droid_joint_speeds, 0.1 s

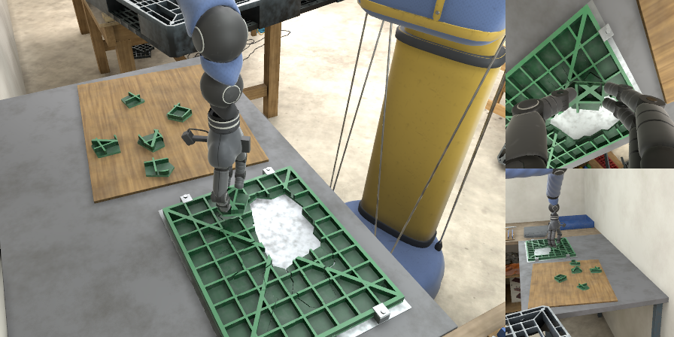R joints 96 23 -122 99 -60 2 -47, 744 -82 90, -1 0 -100, -85 -52 1, 46, tips 0 -35 176, 15 34 178, -15 34 178. Torso joints 870. Base. Camera 1216 430 754, -55 -52 -65, -68 73 0

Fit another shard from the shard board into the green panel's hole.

[-0.03, -0.41, -0.07, -0.19, 0.12, 0.06, -0.85, 0.80, 0.000, 0.000, 0.000, 0.000, 0.000, 0.000, 0.000, 0.000, 0.000, 0.045, 0.000, 0.000, 0.00]
